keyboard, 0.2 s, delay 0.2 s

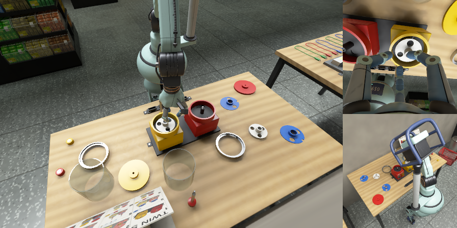R -15 534 458, -3 100 5, -100 -3 0, 38, tips 0 -27 146, 23 13 147, -23 13 146. Base. Camera 718, -2 76 65, 100 3 0

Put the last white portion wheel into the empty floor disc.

> d52 f2 w3 k1 z3
